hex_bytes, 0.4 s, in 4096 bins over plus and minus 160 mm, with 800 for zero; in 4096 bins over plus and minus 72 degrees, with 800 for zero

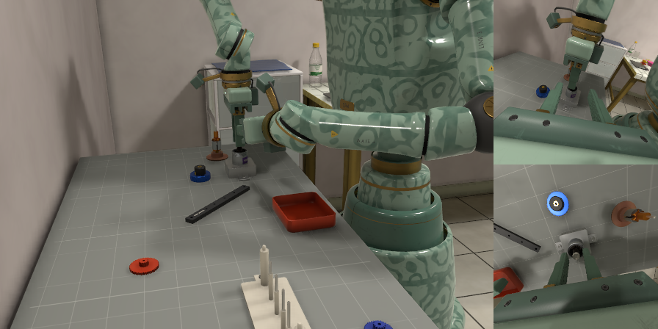R -28 316 1049, 0 100 0, -17 0 99, 27. L 7 267 956, -34 25 90, 94 0 35, 48. Base. Camera 399, -1 34 94, 100 3 0

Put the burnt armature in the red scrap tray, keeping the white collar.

7FB80180B800800800FEE7FD801807800800800904800800800
